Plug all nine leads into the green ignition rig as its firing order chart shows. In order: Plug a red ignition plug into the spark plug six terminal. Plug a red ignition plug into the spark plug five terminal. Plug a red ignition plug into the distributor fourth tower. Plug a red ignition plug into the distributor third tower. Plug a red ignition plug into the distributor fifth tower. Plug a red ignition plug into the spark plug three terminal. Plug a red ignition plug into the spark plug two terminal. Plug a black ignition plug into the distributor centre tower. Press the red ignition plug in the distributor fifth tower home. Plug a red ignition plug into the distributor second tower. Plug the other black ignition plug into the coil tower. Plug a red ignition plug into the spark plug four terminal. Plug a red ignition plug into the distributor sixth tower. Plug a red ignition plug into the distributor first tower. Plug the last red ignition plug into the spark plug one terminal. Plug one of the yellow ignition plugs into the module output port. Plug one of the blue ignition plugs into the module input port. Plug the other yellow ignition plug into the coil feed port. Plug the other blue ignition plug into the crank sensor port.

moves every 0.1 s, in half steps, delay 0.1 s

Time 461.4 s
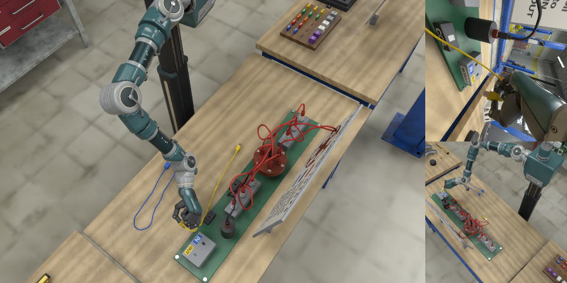C558 R458809352445548432580507440006t518532607i519560609m506544563r490542556l478542551e428714422

R527530437486502501500t502519489i504480487m500501499r500501499
R524528461492500498500
R519526479
R512520491498498498500
R506512500
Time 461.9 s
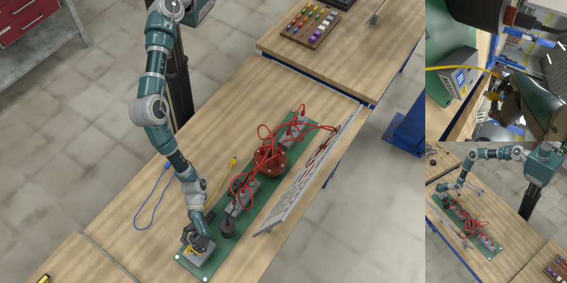C558 R464816338443541428579501438006t518532607i518560609m506545562r490543556l478542551e441725423

hold
R500500502
R500500502
hold
hold
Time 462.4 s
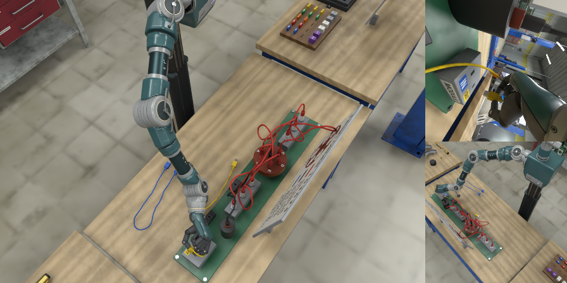C558 R465818338444541428579500439006t518532607i518560609m506545562r490543556l478542551e442726423

hold
hold
hold
R498494504
hold
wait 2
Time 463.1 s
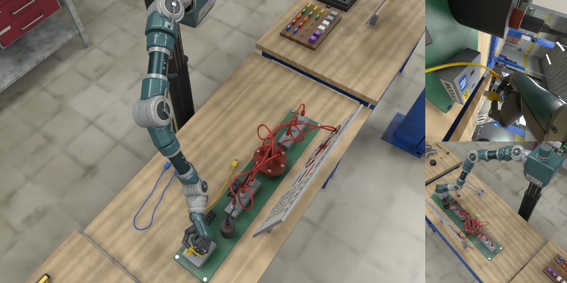C558 R465818338444541428579500439006t518532607i518560609m506545562r490543556l478542551e442726423

R504516504504498500500
R508534504508494500500
R508532506
R502518504
R498510504
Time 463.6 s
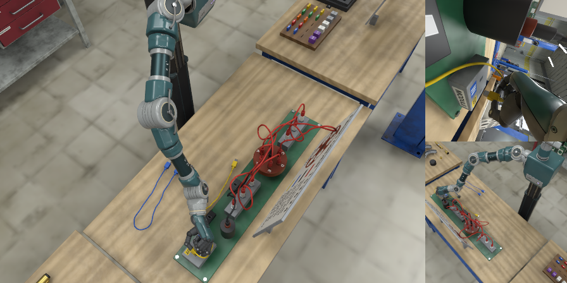C558 R466824338446544428581503441006t518532607i518560609m506545562r490543556l478542551e445731424

R498504502500498500500
R500504502
R500504504
R500502504
hold
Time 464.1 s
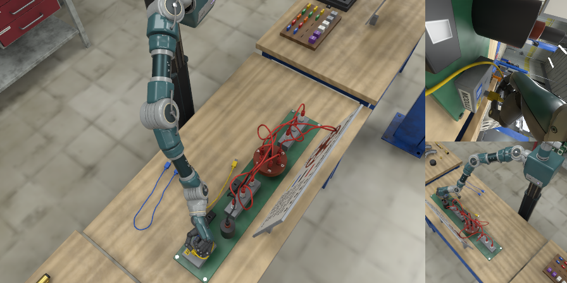C558 R466826338447544428581503442006t518532607i518560609m506545562r490543556l478542551e446732425

hold
hold
hold
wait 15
R498500504498500496500
R498504506496500494500
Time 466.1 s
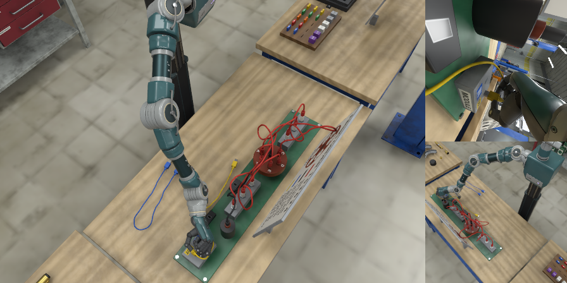C558 R466826338447544428581502442006t518532607i518560609m506545562r490543556l478542551e446733425

R498510506494500492500
R498514506492500490500
R498518508494500490500
R500518506496500492500
R500518508498500494500
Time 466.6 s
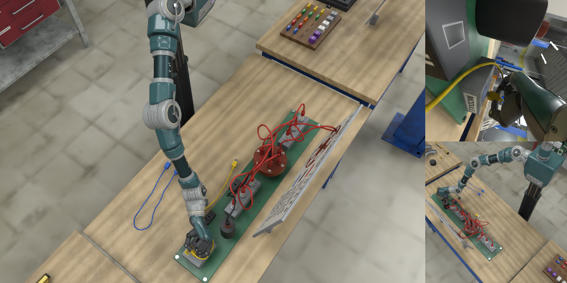C558 R465828338450543425581492441006t517532607i518560609m506545562r490543556l478542551e448738428

R500516508498500494500
hold
hold
R504514510500498508500
R509516512499498514500
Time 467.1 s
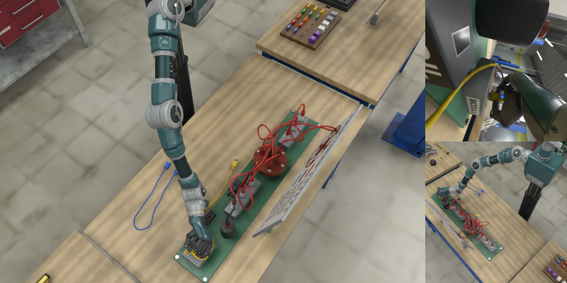C558 R465829338451543424580488441006t515532606i518560609m506545562r490543556l478542551e448740429

R509516512498500510500
hold
R502506510
hold
hold
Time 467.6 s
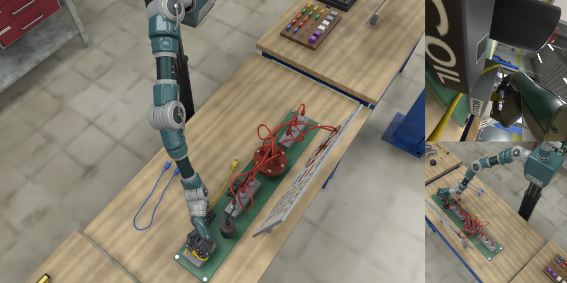C558 R466829338448538424581492441006t515532607i518560609m506545562r490543556l478542551e450741429

R498502506508498500500
R496498504514498499500
R498494502514500505500
R500492504510500510500
R500492504
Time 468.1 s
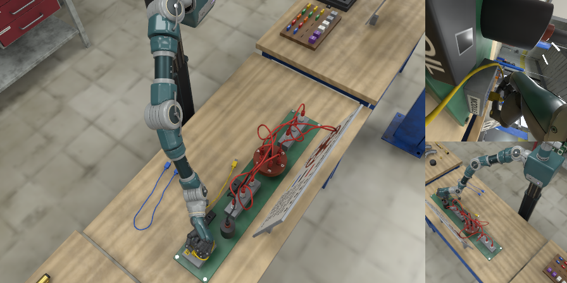C558 R466829338448544427581499441006t516532607i518560609m506545562r490543556l478542551e447736427

hold
hold
R500496504t502517491i504482488m500500501r500500501
Rt501509496i502492494m500499505r500500503l501499503
Rt500497500i500505498m500499507r500498508l501497505
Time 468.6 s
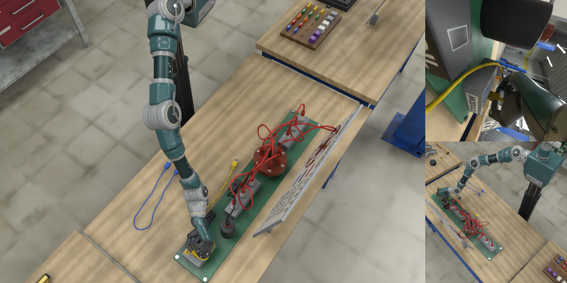C558 R466829338447544427581501442006t518532607i518560609m506545563r490542556l478542551e447736427

Rt499493499i499509498m500497509r500498505l500498504
R500494510t499493499i498510499m500499508r500499503
R503490516t500494500m500500505r500500502l500500502e502488494
R505482522t500498500i500502500
R507472526i500499500r500500502
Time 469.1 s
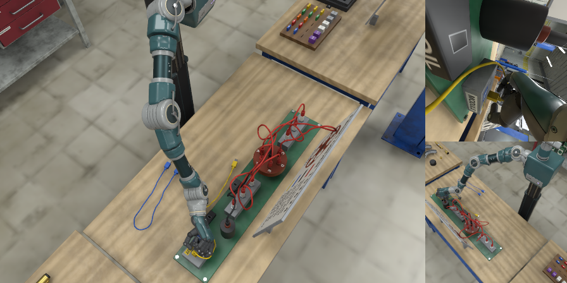C558 R466828339447544427581501442017t517525606i517570607m506543574r490541563l478539556e447734426

R503456528502502502500r500500502l501500502
R497438528506500502500
R488430543516500499500
R483428561522500495500l500500501
R479438573528500493500
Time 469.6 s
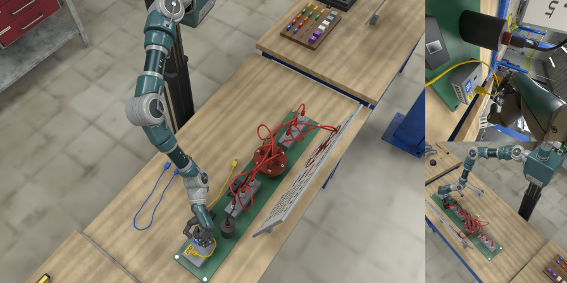C558 R467815347447547430581504442017t517524606i517569607m506543574r490541566l479539559e435719422

R480450575532500490500
R480462575533502488500
R480472575533502486500
R479482573533502484500
R479488571533502484500
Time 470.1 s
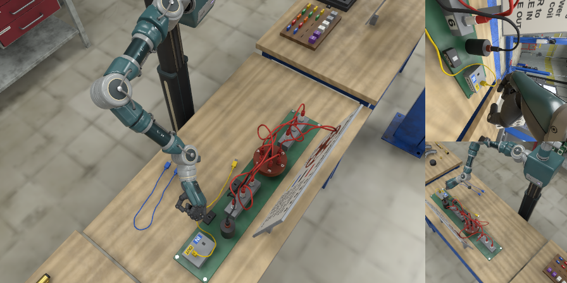C558 R461803369453572448582513444017t517524606i517569607m506543574r490541566l479539560e411700427

R479492569533504484500
R477496567533504484500
R477498567533504484500
R479500567531504485500e465478526
R479500569531504485500
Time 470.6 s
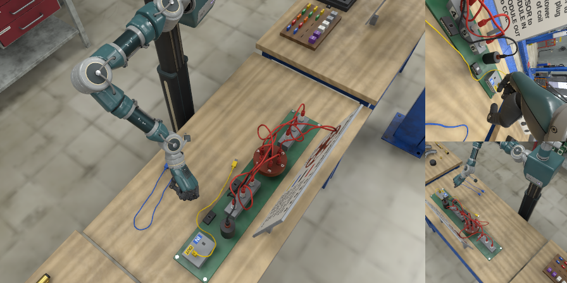C558 R456802388464590474583518446017t517524606i517569607m506543574r490541566l479539560e400692435

R477500571531504483500
R473500571531506483500
R475500571531506483500
R475500571531504483500
R475502571529504483500
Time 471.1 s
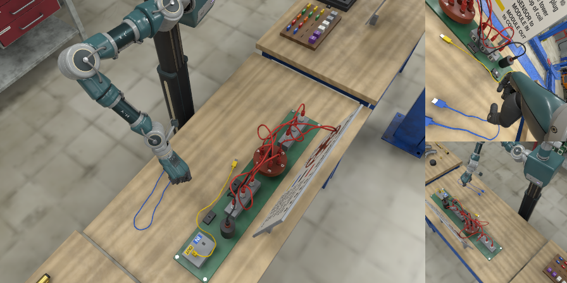C558 R450803408478598503583520448017t517524606i517569607m506543574r490541566l479539560e395683440

R479502565527504483500
R481502561525504483500
R479518563525504483500
R475538565525504481500
R477566555519502483500
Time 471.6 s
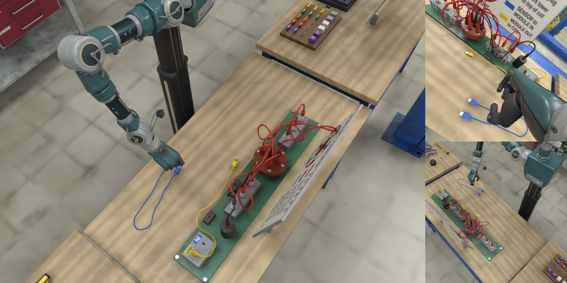C558 R444805425495596528585519450017t517524606i517569607m506543574r490541566l479539560e403678435

R482588539511502487500
R491590522504500492500
R496580508
R500562502496500500500
R500546502
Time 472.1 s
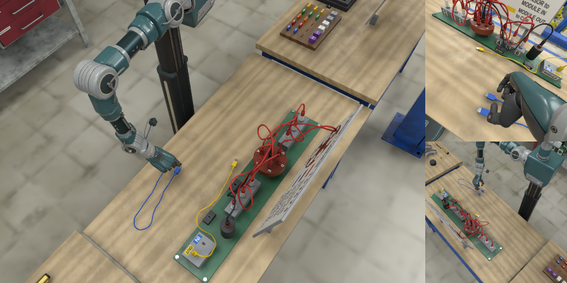C558 R441827432504594535586515450017t517524606i517569607m506543574r490541566l479539560e409699429

R500528502498500500500
R500516504
R500508504
hold
hold
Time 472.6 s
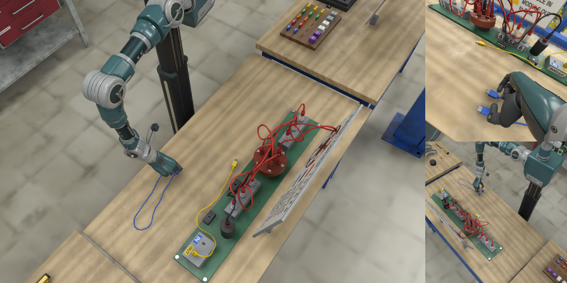C558 R440833432504594534586514450017t517524606i517569607m506543574r490541566l479539560e410703428

R502500502
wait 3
R500498502
R506504500
R522524489498502500500
R533540484496502502500
R524542491
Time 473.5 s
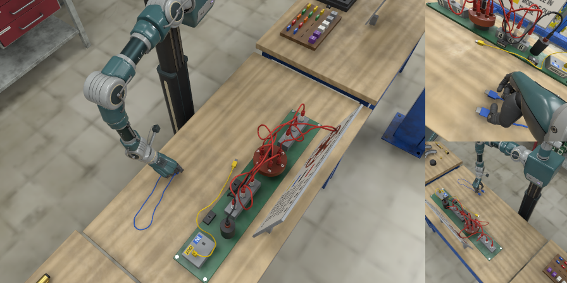C558 R443836431504594533585514449017t517524606i517569607m506543574r490541566l479539560e412708427

R508534500
R500524502
R500516502
R498510502
hold
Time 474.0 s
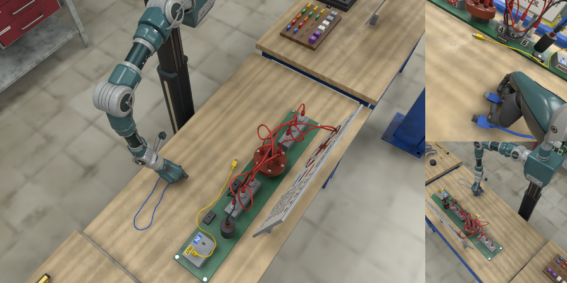C558 R445844429503595532585514449017t517524606i517569607m506543574r490541566l479539560e415714427

hold
R500502504t500501500i500499500
Rt500505500i500495500
hold
Ri500495500
Rt500503500i501495500
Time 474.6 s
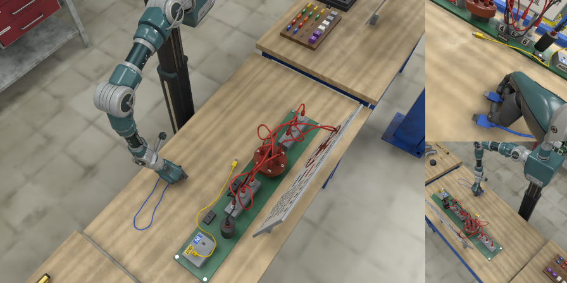C558 R445844429503595532585515449012t518527606i517565608m506543574r490541566l479539560e415714427

Rt500502500i501495500
Rt500502500i501495500
Rt500503500i499500500
Rt500505498i501494497m500500499r500500499l500500499
Rt501512494i502488493m500500497r500500497l500500497
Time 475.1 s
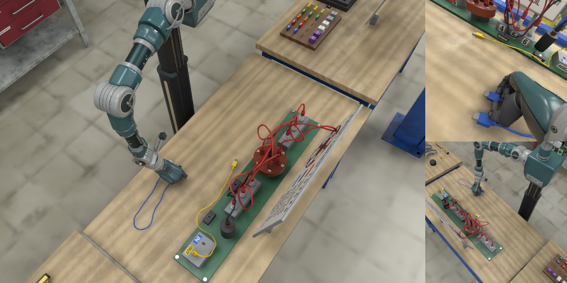C558 R445844429503595532585514449007t518530606i518561608m506543574r490541566l479539560e415715427

Rt502516491i504482489l501500497
Rm500500497r500500497
Rt501517492i504481489m500500497r500500497l501501497
Rm500500497
R500500504m500500497r500500497l500500498
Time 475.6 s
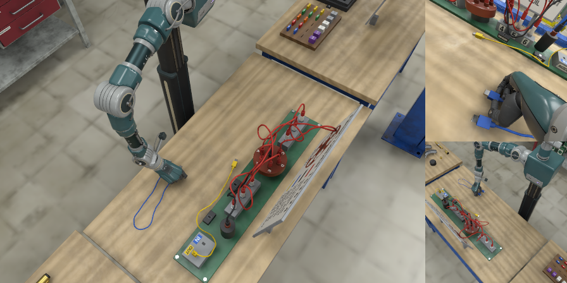C558 R445844430503595532585514449005t519532605i518561608m506543570r490541562l479539556e415715427

R500490504i504481488m500500497r500501497l500500498
R500478504
R500458504t501515492i504482488m500500497r500501497l500501498
R498438504500502500500t500510495i503486491m500500497l500501498
R500416500t499506497i502490494m500500497r500501498
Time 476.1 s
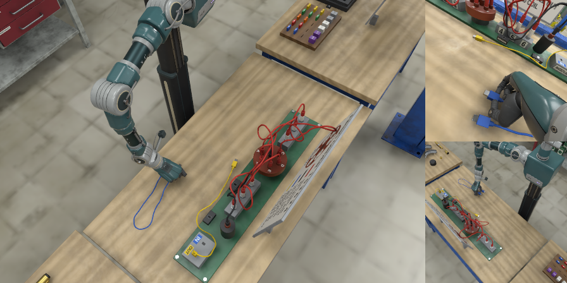C558 R445838430503595532585514449005t519532606i518561609m506543565r490541557l479540552e411706428

R500402496500500502500m500501498l500501499
R499396488t499508496i500488492r499501499
R503398478500502502500t500510495i502486491m500501499
R508404464498502504500t500512494i503484490
R512414451494502506500t500511495i503485491r500501500
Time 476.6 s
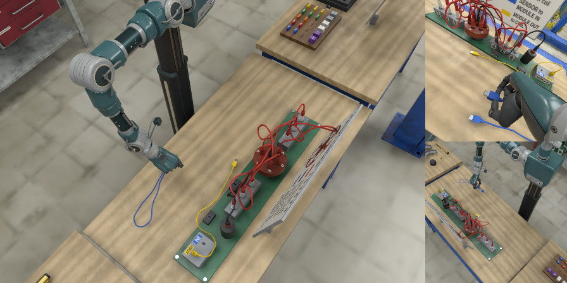C558 R445812425502595531584516448006t518532606i518561609m506545562r490542556l478541551e405681433

R517440435484500509500t500509496i502487492
R522466423477500513500t500506497i497490493
R522486423473500517500
R521494429471498517500t502507496i501489493
R521500439471498517500t501509495i502487492e478538505
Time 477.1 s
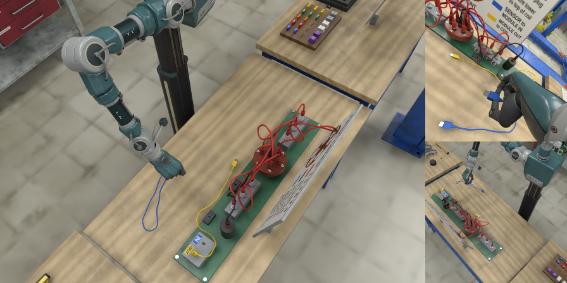C558 R449801405490599513582516445006t518532607i518560609m506545562r490543556l478541551e403677435

R519500445469498519500t501511494i503486491
R522500447467498520500t501513493i504484490
R524498447467496520500t501515492i504483488
R523498445467496520500t501517491i504481487
R523498445469498517500t500515492i504483488
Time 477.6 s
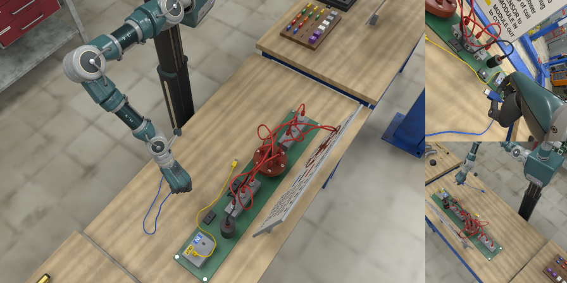C558 R454800388473595484581514443006t519532606i518560608m506545562r490543556l478541551e401687434

R525498445469498517500t500516492i504482488
R527498445467498518500t500517491i504481487
R527498445467498518500
R527498445467498518500
R526498449467500520500
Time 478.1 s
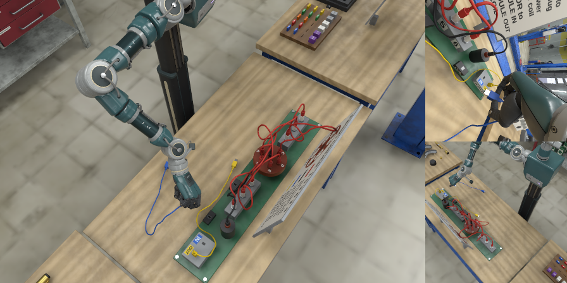C558 R461800370459581457580510441006t518532607i519560609m506545562r490543556l478541551e409698428

R526500453467500520500
R526504453467498518500
R526512453467498518500
R526528453467500518500t501515492i503482488
R528544455469500515500t501517491i503481487
